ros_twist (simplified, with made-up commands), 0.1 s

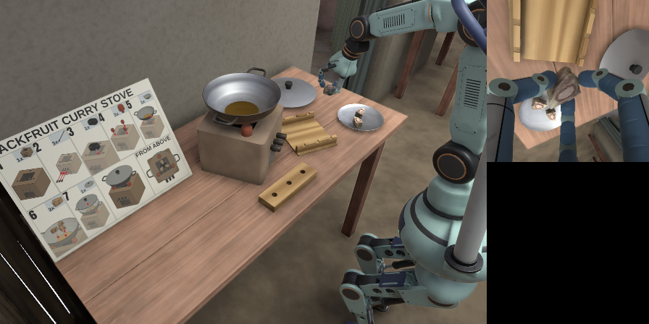R 416 -169 219, 33 -8 -94, 51 -83 24, 28, tips 0 -22 146, 19 11 146, -18 11 146. Base. Camera 117 963 899, 37 -64 -68, -87 -50 0

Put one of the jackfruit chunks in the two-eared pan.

twist: {linear: {x: 0.121, y: 0.142, z: 0.138}, angular: {x: 0.00, y: 0.00, z: 0.06}}
gripper: {position: 0.013}
thumb: {thumb_x: 0.000, thumb_y: 0.000, thumb_z: 0.000}
index: {index_x: 0.000, index_y: 0.000, index_z: 0.000}
middle: {middle_x: 0.000, middle_y: 0.000, middle_z: 0.000}
cmd_vel: {linear: {x: 0.000, y: 0.000}, angular: {z: 0.00}}
